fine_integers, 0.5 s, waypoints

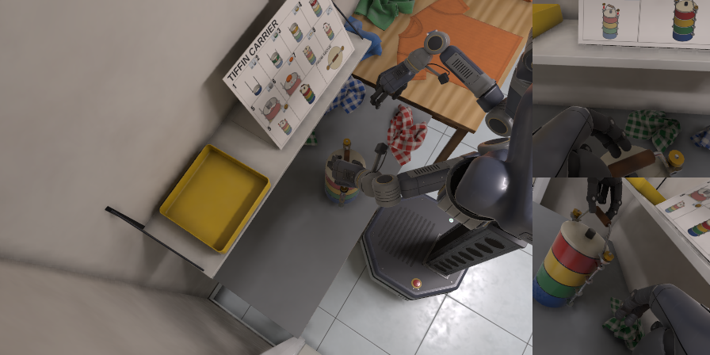R 395 -144 262, 10 18 -98, 49 85 21, 59, tips 15 10 124, 24 84 125, 7 84 125, -10 40 66, -21 40 60. L 388 132 305, 21 -54 -82, -92 -38 1, 32, tips 15 -23 124, 24 -70 125, 7 -70 126, -10 -40 66, -22 -40 59. Base. Camera 207 579 1484, 29 -21 -93, -82 -55 -13
39488,-14376,26249,7903,29678,3140,5890,1463,984,12396,2411,8363,12514,665,8383,12499,-989,4027,6595,-2113,3955,5964,38775,13226,30539,22494,-14986,7032,3163,1493,-2344,12429,2418,-6978,12542,661,-7036,12557,-962,-4014,6573,-2158,-3963,5920,0,0,0

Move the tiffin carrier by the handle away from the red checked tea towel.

39490,-14404,26257,7902,29677,3136,5896,1476,1020,12393,2405,8308,12514,659,8322,12506,-990,4004,6525,-2090,3956,5979,39334,12163,30229,26502,-16846,8,3169,1493,-2442,12429,2416,-6986,12540,655,-7006,12552,-973,-4000,6528,-2142,-3965,5930,0,2,0
